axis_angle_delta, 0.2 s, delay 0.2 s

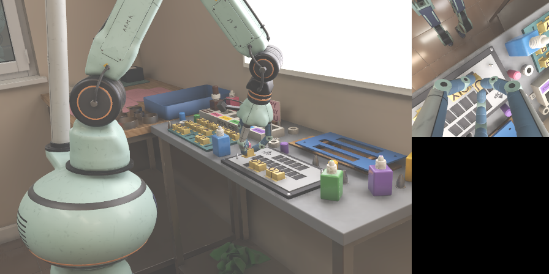R 329 -93 62, -5 34 -94, 89 44 11, 16, tips 0 -19 146, 8 5 142, -16 12 146. Base. Camera -303 -1029 471, 45 84 -31, 86 -50 -9

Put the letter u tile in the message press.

position: 0.0 -0.2 -1.4; rotation: -1.00 -0.01 -0.03 0.4; gripper: 0.7; thumb: 0.0 0.3 -0.1; index: 0.6 0.3 0.3; middle: 0.0 -0.6 -0.1
base: 0.0 0.0 0.0
